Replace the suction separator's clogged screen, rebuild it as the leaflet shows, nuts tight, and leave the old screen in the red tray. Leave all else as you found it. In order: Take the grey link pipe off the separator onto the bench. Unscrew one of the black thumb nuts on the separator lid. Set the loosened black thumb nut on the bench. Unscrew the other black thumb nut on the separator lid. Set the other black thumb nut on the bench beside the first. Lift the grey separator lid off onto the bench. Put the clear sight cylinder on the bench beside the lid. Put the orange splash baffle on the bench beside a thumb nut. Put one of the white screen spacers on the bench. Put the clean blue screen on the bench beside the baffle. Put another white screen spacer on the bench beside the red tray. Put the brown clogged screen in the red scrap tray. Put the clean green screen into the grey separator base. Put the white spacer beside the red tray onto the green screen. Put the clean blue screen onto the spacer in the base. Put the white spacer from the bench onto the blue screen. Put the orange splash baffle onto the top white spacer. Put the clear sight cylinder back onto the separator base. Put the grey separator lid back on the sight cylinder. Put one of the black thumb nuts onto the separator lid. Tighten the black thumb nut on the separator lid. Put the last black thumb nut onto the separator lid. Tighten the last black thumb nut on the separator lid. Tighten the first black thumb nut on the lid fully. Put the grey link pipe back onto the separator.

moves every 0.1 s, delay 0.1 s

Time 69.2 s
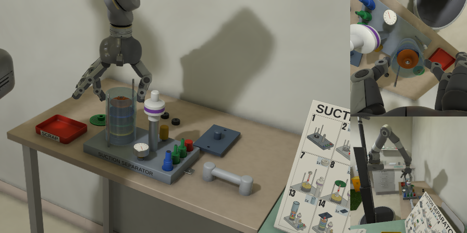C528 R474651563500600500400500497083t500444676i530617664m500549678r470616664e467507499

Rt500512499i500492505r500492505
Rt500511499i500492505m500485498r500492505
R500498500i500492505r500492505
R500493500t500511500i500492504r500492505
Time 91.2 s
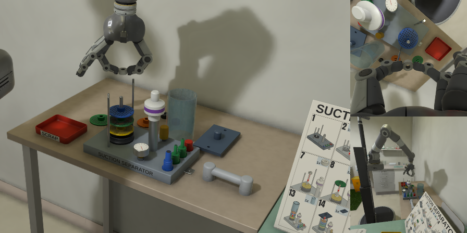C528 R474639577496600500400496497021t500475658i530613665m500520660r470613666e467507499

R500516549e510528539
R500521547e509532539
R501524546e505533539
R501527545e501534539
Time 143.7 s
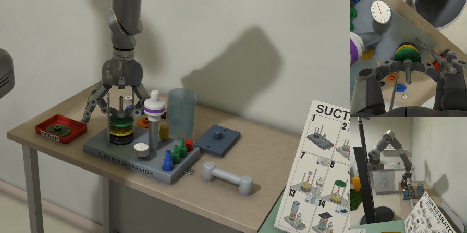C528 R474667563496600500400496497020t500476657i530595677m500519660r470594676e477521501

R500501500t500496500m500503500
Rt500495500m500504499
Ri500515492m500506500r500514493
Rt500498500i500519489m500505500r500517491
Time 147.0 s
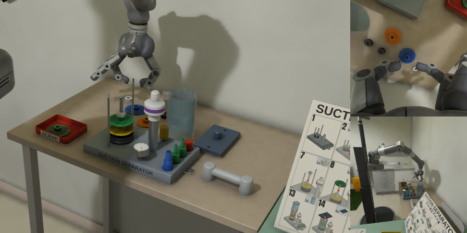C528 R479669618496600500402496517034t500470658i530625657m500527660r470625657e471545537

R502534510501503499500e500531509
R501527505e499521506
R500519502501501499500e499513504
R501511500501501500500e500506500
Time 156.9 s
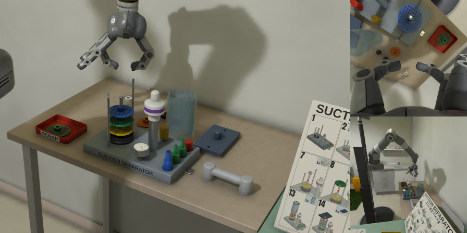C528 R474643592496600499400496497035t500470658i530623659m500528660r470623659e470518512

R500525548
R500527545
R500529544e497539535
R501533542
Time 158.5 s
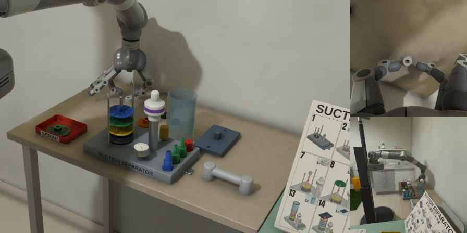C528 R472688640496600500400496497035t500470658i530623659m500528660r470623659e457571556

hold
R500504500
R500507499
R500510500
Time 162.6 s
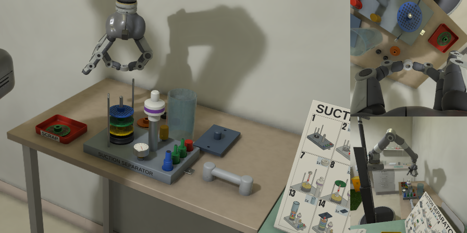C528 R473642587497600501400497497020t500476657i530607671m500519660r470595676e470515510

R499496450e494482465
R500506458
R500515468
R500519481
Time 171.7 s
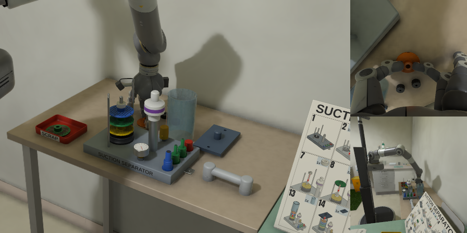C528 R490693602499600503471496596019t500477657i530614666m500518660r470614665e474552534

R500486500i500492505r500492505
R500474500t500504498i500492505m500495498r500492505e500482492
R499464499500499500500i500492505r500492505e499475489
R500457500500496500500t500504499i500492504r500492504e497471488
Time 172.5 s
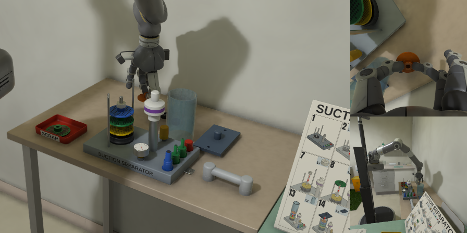C528 R490668602499600503460497592017t500477657i530596675m500518660r470598675e473534527

R497465493499482500500
R495466491499483500500
R494467489500483500500
R493470484500483501500
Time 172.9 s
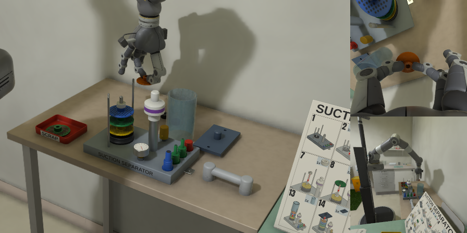C528 R489652599498600503436497577017t500477658i530595676m500518660r470595676e471524520

R492472481499482501500
R490476478499482500500e496481476
R488480475499483500500
R487485471500483501500
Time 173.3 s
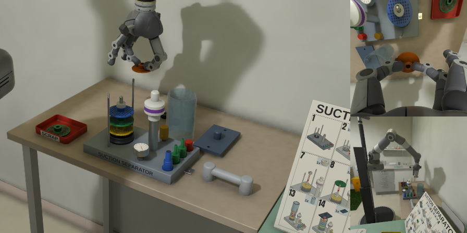C528 R486640591498600502418497557017t500477658i530595676m500518660r470595677e469514510

R486491470500483501500
R485498469499483500500
R485504469499482500500
R486510471500483501500
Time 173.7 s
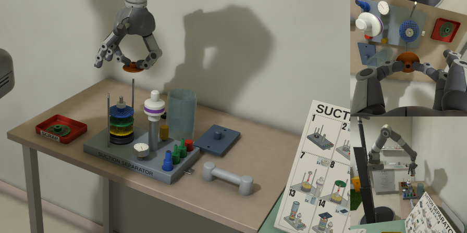C528 R480635577497600502406497533017t500477658i530595676m500518660r470595677e466507499

R488514473500484501500
R491518479499485500500e506505490
R493519486499488500500e508509496
R496517492499491501500e507508500
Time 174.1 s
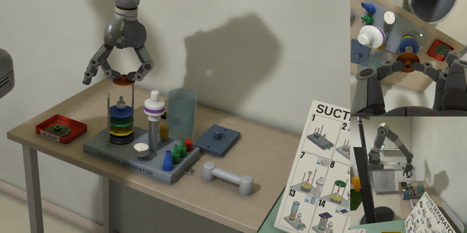C528 R475641565497600501400497508017t500477658i530595676m500518660r470595677e467506492

R499513496500493500500
R499508499
R499504500500499500500
hold
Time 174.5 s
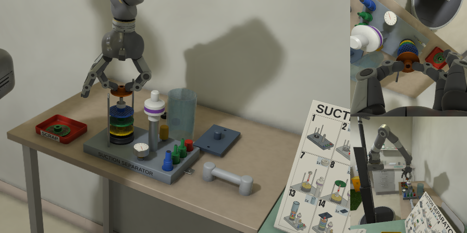C528 R474647563497600500400497497017t500477658i530595676m500518660r470595677e470509493

hold
hold
R500503500
R499507501
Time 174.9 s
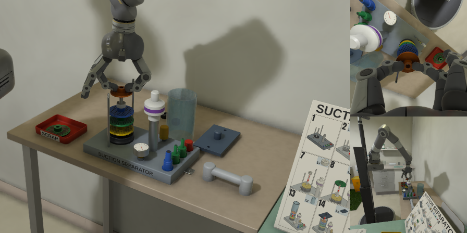C528 R474648563496600500400496497017t500477658i530595676m500518660r470595677e470509493

R499510501
R499512500
R500511500
R500510500
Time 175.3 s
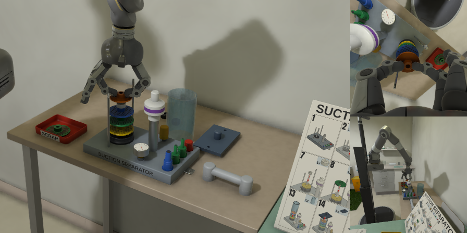C528 R474653563496600500400496497017t500477658i530595676m500518660r470595677e471512495

R500507500
R500505500t500502499m500495498
R500503500t500501500m500498499
Rt500499500m500501500
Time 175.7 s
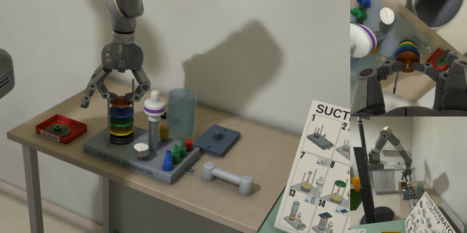C528 R474656563496600500400496497017t500477658i530595676m500518661r470595677e472513496

Rt500498500m500502500
Rt500496500m500503500
Rt500495500m500504500
Rt500491502i500514493m500509500r500515492
Rt500493500i500520489r500517491
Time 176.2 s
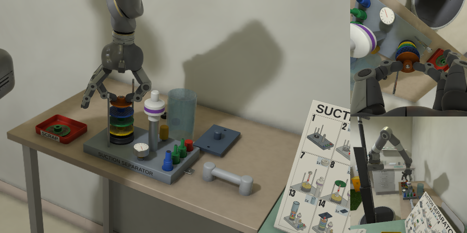C528 R474656563496600500400496497025t500473658i530595676m500521661r470595676e473514497

Rt500494500i500517490r500517490
Rt500495501i500515489r500515489
Rt500499500i500512491m500500499r500513490
Ri500509493r500510492
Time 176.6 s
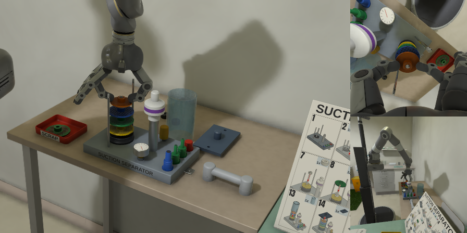C528 R474656563496600500400496497038t500467658i530617663m500528660r470616664e472514497

Rt500501500i500505496r500506495
Rt500501500
Rt500501500
Rt500502500m500499500
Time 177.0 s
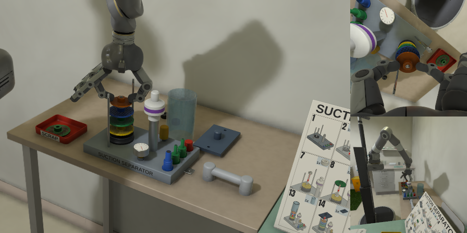C528 R474656563496600500400496497037t500467658i530624658m500527660r470624658e473514497

R500499500t500504499i500496503m500496499r500496503
R500495500t500501500i500501499m500500501r500501499
R500493500t500501500
Rm500502501r500503498
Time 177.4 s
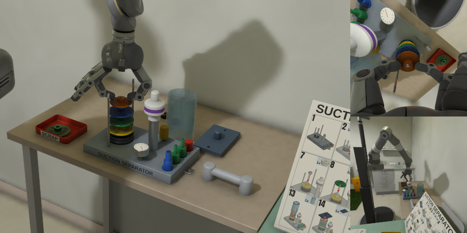C528 R474654563497600500400497497033t500470657i530623658m500526660r470623658e472513496

R499499500i500501499
R500500500
R500499500
R500497500
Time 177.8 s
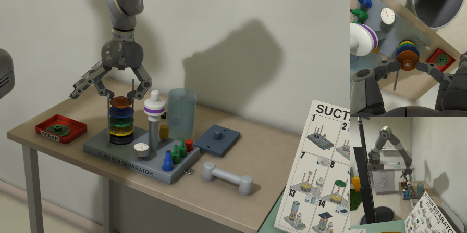C528 R474654563496600500400496497034t500470658i530625657m500527660r470625657e472512496

R500491500
R500484500
R500484500
R500489500
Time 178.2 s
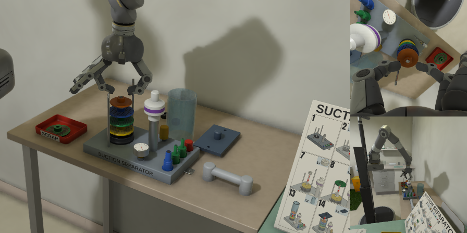C528 R474649563497600500400497497034t500470658i530625657m500527660r470625657e470510494

R500494500
hold
R500500500
hold
hold
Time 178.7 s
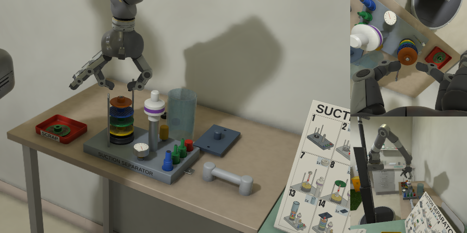C528 R474647563497600500400497497034t500470658i530625657m500527660r470625657e469508493

Rt500497505m500504504
Rt500483515m500520514
Rt500460520m500543519
Rt500447514m500554513
Rt500455505m500538505
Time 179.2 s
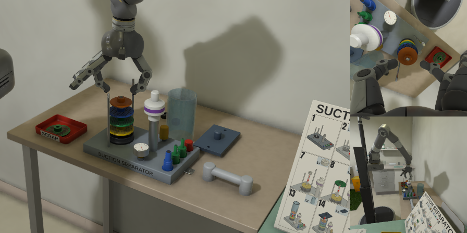C528 R474647563496600500400496497070t500454672i530625657m500547675r470625657e469508493

Rm500518499
Rm500509498
Rt500495498
Rt500497499
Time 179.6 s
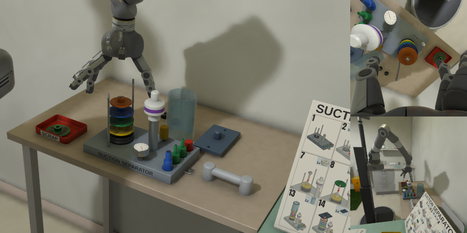C528 R474647563496600500400496497153t500410677i530625657m500586679r470625657e469508493

R500496500
R500491500t500501500m500499500
R504484502500502500500t500510500m500490500
R511478505500505500500t500512500m500488500
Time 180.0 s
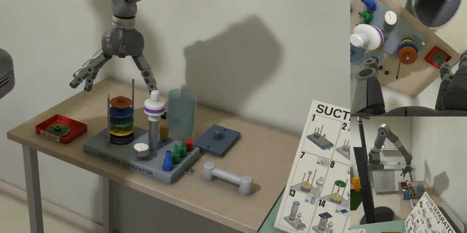C528 R474645563497600500400497497153t500407676i530625657m500590678r470625657e468507493

R523478510500509499500t500510499m500489499
R534482515499511499500t500508499m500490499
R541488518499512500500t500507500m500489500
R544494519500512499500t500507500m500488500e513517510
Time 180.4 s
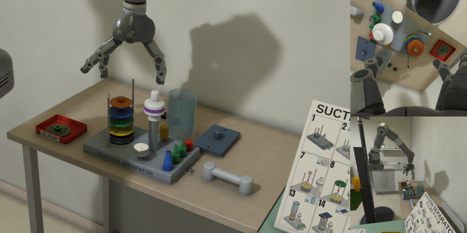C528 R483636568498600500400498509132t500421676i530625657m500575678r470625657e467506492

R545499520500512499500t500507500m500495500
R544504520500512499500t500507499m500495500
R541512519500512498500t500507499m500496500
R538519517500512498500t500505500m500499500
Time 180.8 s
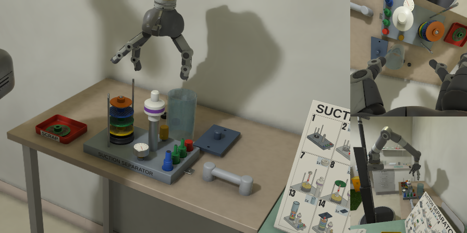C528 R502635577497600500404497527114t500429676i530625657m500566678r470625657e473515499

R530523513500510498500t500500501i500498502m500494500r500499501
R521525509500509498500t500501500i500500501m500498500r500499500
R511523505500507498500t500503500m500499500
R504518502500504499500t500501499m500499500
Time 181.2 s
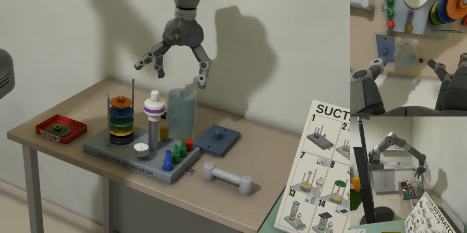C528 R516644584499600500410499543106t500431676i530624657m500561678r470624657e478526508

R501511501501502499500t500504500i500498502m500494500r500501499
R501506500t500500499i500501499m500501500r500505495
R500503499t500502500r500503497
hold
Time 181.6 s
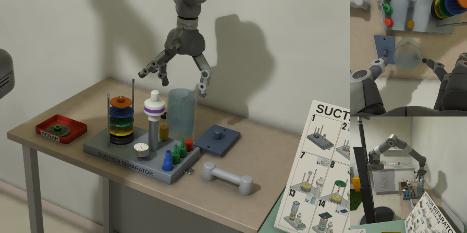C528 R517650584500600500412500547100t500435676i530623659m500558678r470619662e479530509

Ri500502498r500503497
Rr500507494
hold
R499504500
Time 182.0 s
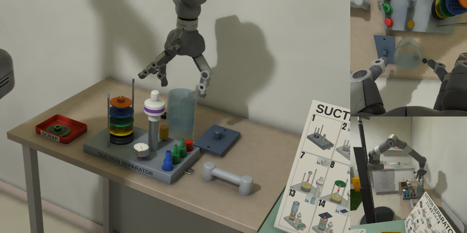C528 R517650584500600500412500547103t500435676i530623659m500562678r470620662e479530509

R499510500
R500514500e505510501
R500514500e505510501
R500513500e503508502
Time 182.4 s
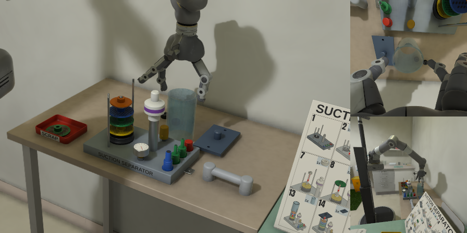C528 R517655584500600500412500547103t500435676i530623659m500562678r470624657e480532510

R499511500e502507502
R499506500
hold
hold
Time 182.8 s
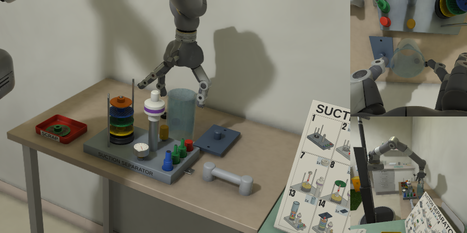C528 R517659584500600500412500547103t500435676i530623659m500562678r470624657e481535510

R500500500t500502500i500502498m500498500
Rt500510500m500490500
Rt500512500m500488500
Rm500488500
Rt500502500m500495500
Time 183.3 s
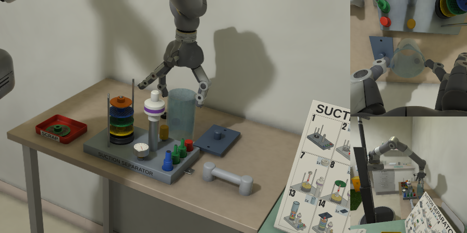C528 R517659584500600500412500547089t500442676i530622660m500554678r470624657e481535510

Rt500495500m500498500
Rt500499500i500501499m500492499r500498501
Rt500504500i500497503m500486499r500494505
Rt500507500i500493506m500485498r500491508
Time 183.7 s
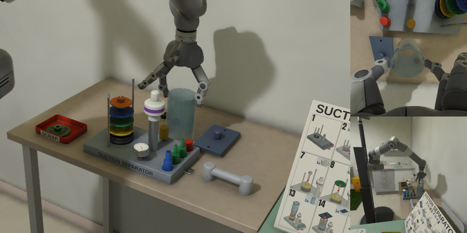C528 R517659584500600500412500547085t500442676i530621660m500549678r470622660e481535510

Rt500511499i500491507m500484498r500492506
Rt500512499i500491506r500494504
Ri500493505r500495504
Rt500511500i500494504m500484498r500493504
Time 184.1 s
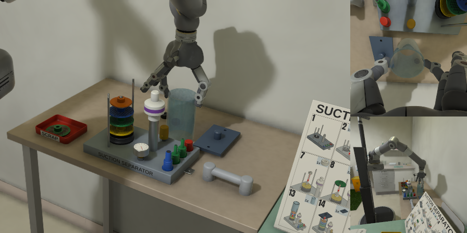C528 R517659584500600500412500547082t500443676i530611668m500548678r470611668e481535510

Ri500493505r500493504
R500495500i500495503r500495503
R500490500i500498501r500494503
R499479500500498500500i500502499
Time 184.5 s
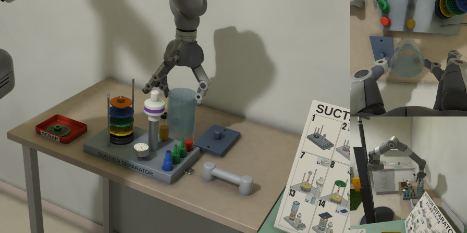C528 R517658584500600500412500547082t500443676i530604673m500548678r470604672e481535510

R499467500500496500500
R497457499500494500500r500496502
R495452497500492500500
R491451496499491500500r500496502e488473487
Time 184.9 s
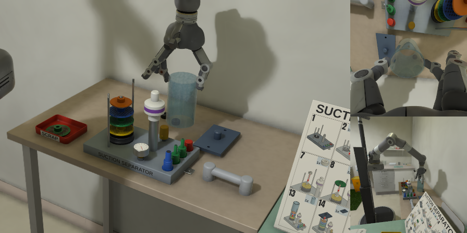C528 R516643584500600500408500540082t500443676i530605672m500548678r470599675e478526508

R488451495499491500500
R483453493500491501500
R479455491500492501500
R474458489499491500500
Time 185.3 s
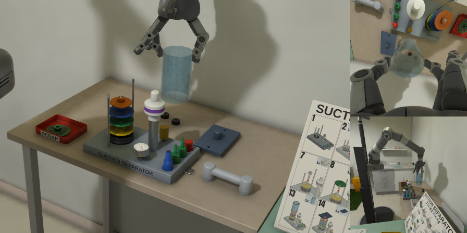C528 R510622581500600501404500527082t500443676i530606672m500548678r470596676e471513501

R470462487499491500500
R466468485500492501500
R461473483500492501500e474474479
R459481481499491501500
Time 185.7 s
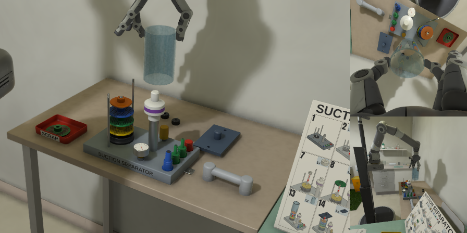C528 R496606574501600500401500514082t500443676i530606672m500548678r470596676e460499493

R458488481499491501500
R461496484500493501500
R467503486500494501500
R476508489500495501500
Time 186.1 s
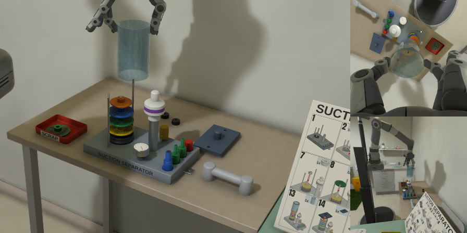C528 R479602566501600500400501502082t500443676i530606672m500548678r470596676e448489484

R486510493500496501500
R493508497
R498505499
hold
